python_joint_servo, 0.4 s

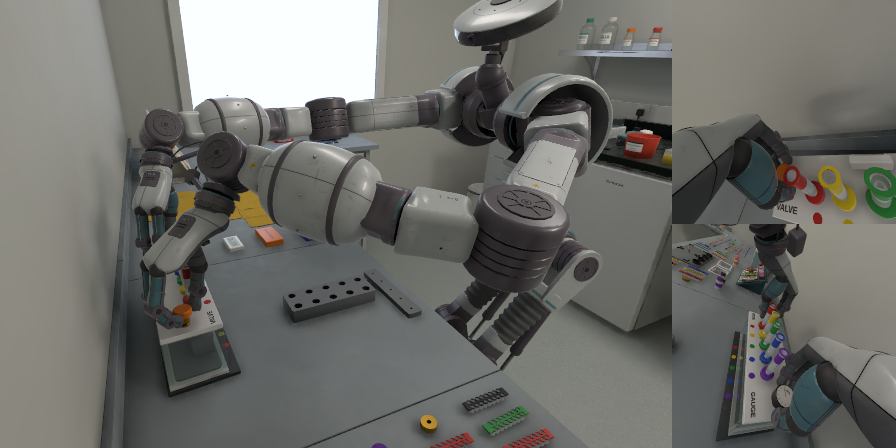R joints 115 -7 -76 24 105 -69 -53, 944 194 151, 0 1 -100, 19 98 1, 34, tips 21 31 153, 34 85 154, 9 85 155. L joints 103 52 -69 88 43 -93 79, 864 433 149, 0 1 -100, -65 -76 -1, 24, tips 21 -36 153, 34 -80 155, 9 -80 154. Torso joints 427. Base. Camera 704 1020 544, -15 -90 -40, -99 16 1
right.servo_j([2.002, -0.119, -1.326, 0.426, 1.832, -1.199, -0.932])
right.gripper.move(0.034)
right.move_thumb(0.021, 0.031, 0.153)
right.move_index(0.034, 0.085, 0.154)
right.move_middle(0.009, 0.085, 0.155)
left.servo_j([1.803, 0.910, -1.207, 1.536, 0.754, -1.619, 1.377])
left.gripper.move(0.024)
left.move_thumb(0.021, -0.036, 0.153)
left.move_index(0.034, -0.080, 0.155)
left.move_middle(0.009, -0.080, 0.154)
torso.move(0.427)
base.move(0.000, 0.000, 0.000)

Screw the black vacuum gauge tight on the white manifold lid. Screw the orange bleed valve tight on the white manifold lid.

right.servo_j([1.998, -0.096, -1.336, 0.478, 1.818, -1.174, -0.874])
right.gripper.move(0.018)
right.move_thumb(0.022, 0.040, 0.151)
right.move_index(0.033, 0.082, 0.154)
right.move_middle(0.009, 0.079, 0.153)
left.servo_j([1.801, 0.917, -1.205, 1.543, 0.759, -1.600, 1.353])
left.gripper.move(0.007)
left.move_thumb(0.022, -0.046, 0.151)
left.move_index(0.033, -0.074, 0.154)
left.move_middle(0.009, -0.076, 0.153)
